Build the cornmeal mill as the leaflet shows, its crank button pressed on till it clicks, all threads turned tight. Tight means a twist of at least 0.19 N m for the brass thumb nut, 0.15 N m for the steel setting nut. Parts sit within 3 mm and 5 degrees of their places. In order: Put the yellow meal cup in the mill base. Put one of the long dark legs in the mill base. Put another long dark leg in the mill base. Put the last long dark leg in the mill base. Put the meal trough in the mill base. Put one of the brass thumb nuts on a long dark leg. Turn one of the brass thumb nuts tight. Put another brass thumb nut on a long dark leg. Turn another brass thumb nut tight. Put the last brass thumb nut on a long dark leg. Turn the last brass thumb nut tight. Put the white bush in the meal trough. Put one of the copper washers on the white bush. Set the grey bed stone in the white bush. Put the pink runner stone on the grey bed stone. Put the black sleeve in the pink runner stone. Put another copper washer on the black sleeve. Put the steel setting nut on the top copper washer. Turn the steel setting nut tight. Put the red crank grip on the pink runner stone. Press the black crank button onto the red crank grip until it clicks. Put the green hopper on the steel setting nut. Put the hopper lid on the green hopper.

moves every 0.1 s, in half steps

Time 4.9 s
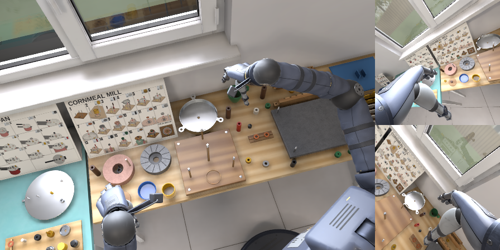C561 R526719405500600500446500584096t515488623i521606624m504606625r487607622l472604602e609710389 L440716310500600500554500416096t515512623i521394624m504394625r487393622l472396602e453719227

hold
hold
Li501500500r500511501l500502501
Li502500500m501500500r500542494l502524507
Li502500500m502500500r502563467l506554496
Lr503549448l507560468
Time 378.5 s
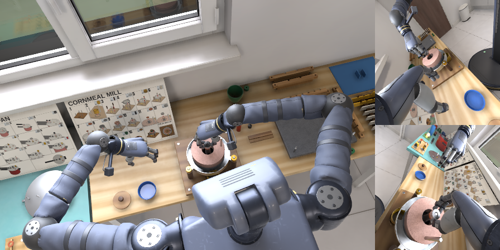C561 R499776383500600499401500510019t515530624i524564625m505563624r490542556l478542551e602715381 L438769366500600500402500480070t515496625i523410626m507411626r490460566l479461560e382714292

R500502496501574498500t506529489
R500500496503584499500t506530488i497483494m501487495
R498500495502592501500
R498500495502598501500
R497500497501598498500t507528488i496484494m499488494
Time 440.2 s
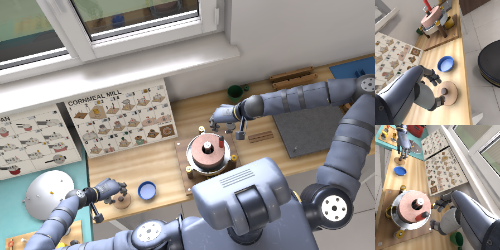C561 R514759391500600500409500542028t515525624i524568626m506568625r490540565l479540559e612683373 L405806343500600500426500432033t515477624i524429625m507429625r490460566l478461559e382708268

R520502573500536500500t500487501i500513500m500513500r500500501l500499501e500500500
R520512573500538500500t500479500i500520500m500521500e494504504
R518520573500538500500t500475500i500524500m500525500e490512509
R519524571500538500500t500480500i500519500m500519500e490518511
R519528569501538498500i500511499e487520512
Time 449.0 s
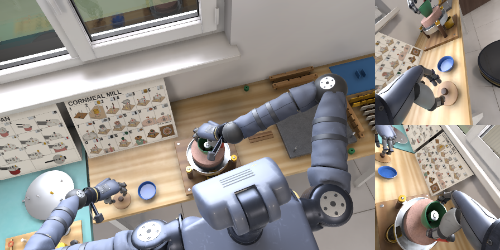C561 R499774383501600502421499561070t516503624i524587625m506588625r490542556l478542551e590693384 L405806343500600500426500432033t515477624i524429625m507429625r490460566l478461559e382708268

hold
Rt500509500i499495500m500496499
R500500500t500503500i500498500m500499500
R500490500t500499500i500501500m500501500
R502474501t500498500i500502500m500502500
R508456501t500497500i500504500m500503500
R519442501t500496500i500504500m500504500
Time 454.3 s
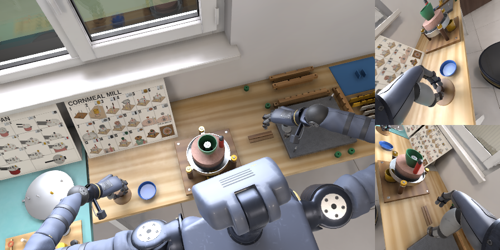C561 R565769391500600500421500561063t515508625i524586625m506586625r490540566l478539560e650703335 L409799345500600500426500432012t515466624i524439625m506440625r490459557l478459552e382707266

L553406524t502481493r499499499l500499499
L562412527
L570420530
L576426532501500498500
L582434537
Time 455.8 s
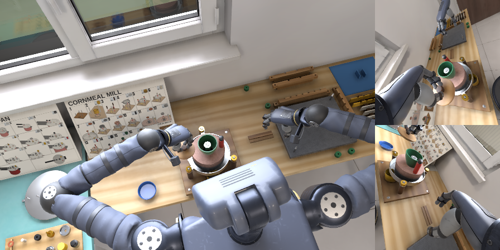C561 R565769391500600500421500561063t515508625i524586625m506586625r490540566l478539560e650704335 L480760375501600501426501433012t515466624i524439625m506440625r490458556l478458551e391714320

L598510540e566510599
L580512532e556512574
Re498492499 L556514523
L527508512
hold
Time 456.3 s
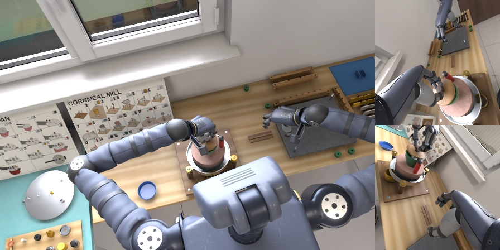C561 R565769391500600500421500561063t515508625i524586625m506586625r490540566l478539560e650703335 L499763383501600501426501433012t515466624i524439625m506440625r490458556l478458551e404716338

R499500497
L499500497501500498500
hold
hold
L498502499503500497500
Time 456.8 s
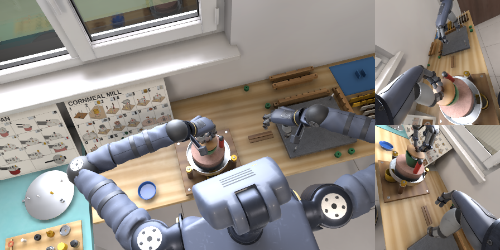C561 R565769391500600500421500561063t515508625i524586625m506586625r490540566l478539560e650703335 L499763383502600501426502433012t515466624i524439625m506440625r490458556l478458551e404717338

L498504499506500496500
L496508499507500494500
L498512499505500493500
L498516499504500495500
L500516500
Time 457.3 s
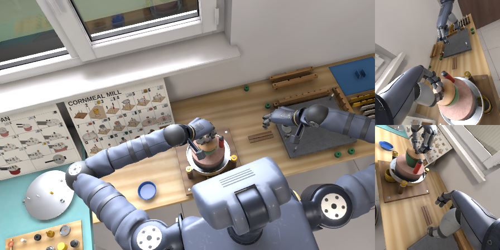C561 R565769391500600500421500561063t515508625i524586625m506586625r490540566l478539560e650703335 L498765383507600506426509433012t515466624i524439625m506440625r490458556l478458551e402720334

L500512500
L500508500
hold
hold
L498500499
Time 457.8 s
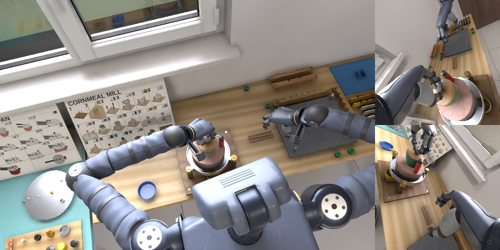C561 R565769391500600500421500561063t515508625i524586625m506586625r490540566l478539560e650703335 L499766383507600507426510433012t515466624i524439625m506439625r490458556l478458551e402721334

L498492499
L500486500
L500484500
L500488500
hold
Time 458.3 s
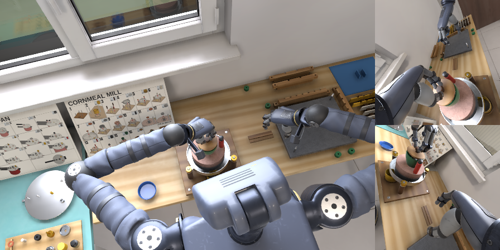C561 R565769391500600500421500561063t515508625i524586625m506586625r490540566l478539560e650703335 L498763383507600506426509433012t515466624i524439625m506439625r490458556l478458551e402719334

Lt502482493i497512495r500499499
hold
hold
L500500500496500500500
L500500500493500502500
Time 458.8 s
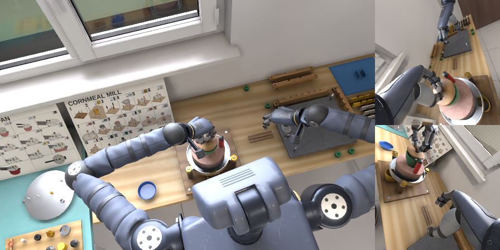C561 R565769391500600500421500561063t515508625i524586625m506586625r490540566l478539560e650703335 L498763383507600504426508433012t515466624i523440625m506440625r490457556l478458551e402719335

L500506500494500500500
L500512500496500500500
R500500500 L500514500
L500510500
hold
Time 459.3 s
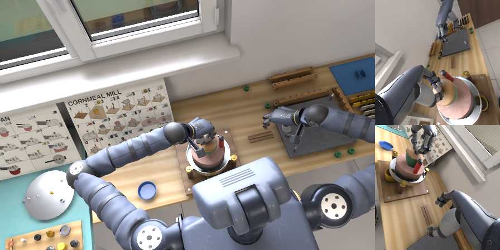C561 R565769391500600500421500561063t515508625i524586625m506586625r490540566l478539560e650703335 L498766383506600502426506433012t515466624i523440625m506440625r490457556l478458551e403720335

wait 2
Lt501490497i499506498m500505498
L500498500t500500501i500501500m500501500
L500488500t500501500i500499500m500498500
L498474499t500502500i500497500m500497500
L487458495t500503499i500496500m500496500
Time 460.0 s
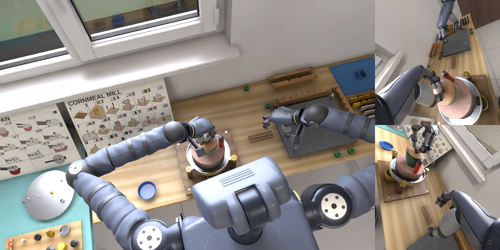C561 R565769391500600500421500561063t515508625i524586625m506586625r490540566l478539560e650703335 L498763383506600502426506433016t514469624i524438625m506438625r490457556l478458551e402718335

L469448491t500506500i500493500m500493500r500501502l500501501
L442450483499500502500t500506500r500502506l501502505
L422458475499500504500m500496500r500501504l500501503
L408470473l501501505
L404482471499500502500t501501500r500501505l501501504e448478409
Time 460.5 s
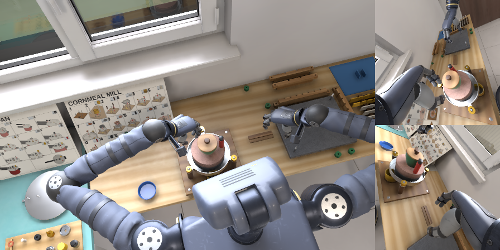C561 R565769391500600500421500561063t515508625i524586625m506586625r490540566l478539560e650703335 L481751378504600502426504432029t514475624i524431625m506431625r490459560l478460555e392711322

L404490471499500504500i500499500r500501505
L405496474r500501504l500501502
L405504474497500503500r500500502l500500501
L406508472l500500501
L404512471499500504500
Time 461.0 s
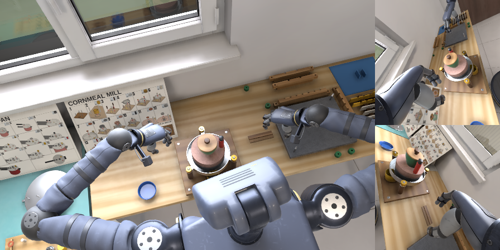C561 R565769391500600500421500561063t515508625i524586625m506586625r490540566l478539560e650703335 L455751370502600501426502432030t515476624i524430625m506431625r490460566l478461559e382709296

L408516473
L427516479
L448512485499500502500
L472508494
hold
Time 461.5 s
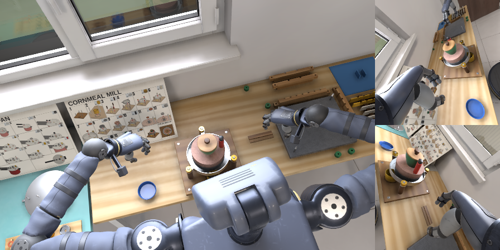C561 R565769391500600500421500561063t515508625i524586625m506586625r490540566l478539560e650703335 L438754365500600501426501432030t515476624i524430625m506431625r490460566l478461560e381707281

hold
hold
hold
hold
hold
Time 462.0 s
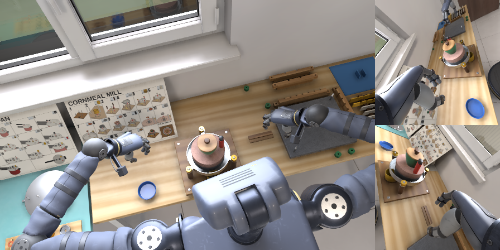C561 R565769391500600500421500561063t515508625i524586625m506586625r490540566l478539560e650703335 L438755365500600500426500432030t515476624i524430625m506431625r490460566l478461560e381707281

hold
hold
hold
hold
hold
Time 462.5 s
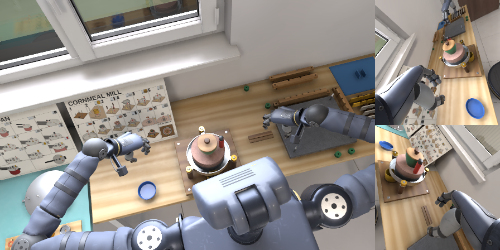C561 R565769391500600500421500561063t515508625i524586625m506586625r490540566l478539560e650703335 L438755365500600500426500432030t515476624i524430625m506431625r490460566l478461560e381707281

done
